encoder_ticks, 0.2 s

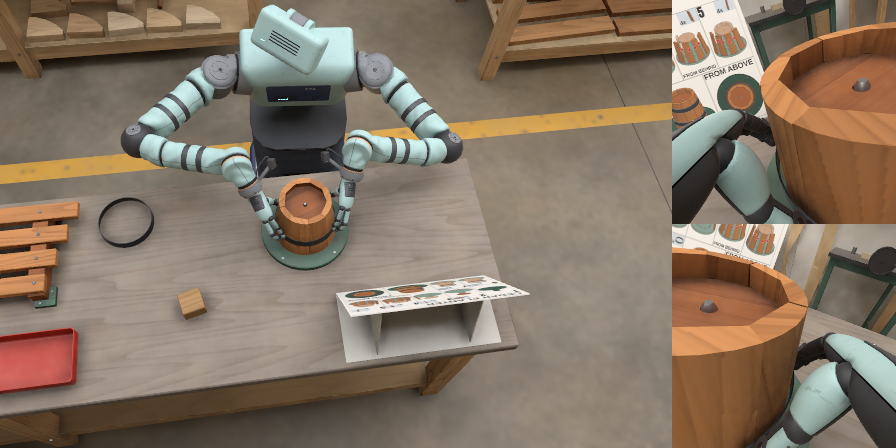R joints 94 68 -58 120 88 -71 106, 561 -66 911, -5 50 -86, 100 6 -2, 81, tips 7 -11 102, 17 92 103, 4 90 105. L joints 84 58 -42 126 89 -104 132, 546 72 914, 7 -47 -88, -98 -19 2, 81, tips 5 10 101, 17 -89 104, 3 -90 105. Torso joints 100. Base. Camera 1315 -31 2381, -45 7 -89, 7 100 4
3116,2825,1394,3409,3053,1241,3251,81,7,-11,102,17,92,103,4,90,105,3003,2712,1575,3481,3058,864,3554,81,5,10,101,17,-89,104,3,-90,105,100,0,0,2048

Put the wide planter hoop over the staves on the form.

3107,2812,1393,3406,3049,1256,3245,75,23,-6,103,27,83,105,4,90,105,3005,2699,1566,3477,3059,865,3551,72,16,6,102,25,-73,108,3,-90,105,100,0,0,2048
